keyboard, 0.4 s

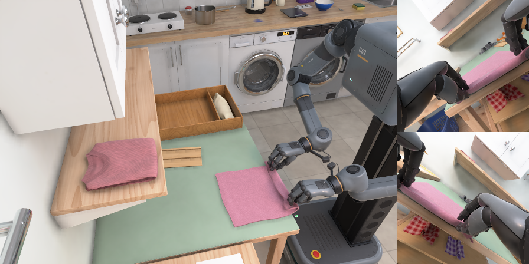R 271 849 776, -55 82 -13, -81 -57 -15, 4, tips 17 35 125, 24 55 126, 6 55 126, -14 43 56. L 304 849 613, -56 82 -7, 81 57 16, 0, tips 16 -36 124, 24 -53 126, 6 -53 126, -14 -43 56. Base. Camera 1699, -3 64 77, 100 5 0

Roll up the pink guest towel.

R> a4 r4 s1 i2 l9 x4 L> a4 r5 s1 i2 l9 x1
